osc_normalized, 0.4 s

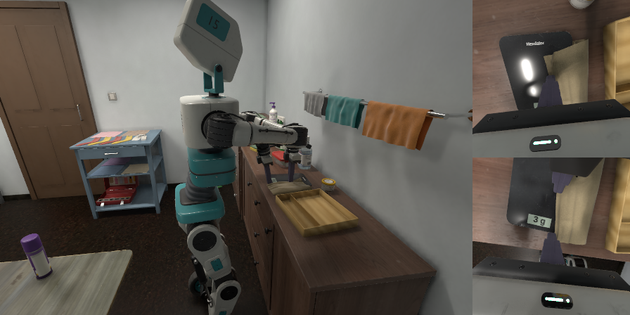R 372 103 34, 19 -2 -98, -13 -99 0, 0. L 494 86 34, 0 0 -100, -14 -99 0, 0. Base. Camera -86 -929 588, 24 91 -35, 97 -26 -2

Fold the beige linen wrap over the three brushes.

[0.004, -0.006, 0.047, 0.000, 0.000, 0.000, 1.00, 0.009, -0.013, 0.077, 0.014, -0.002, -0.001, 1.00, 0.000, 0.000, 0.000]
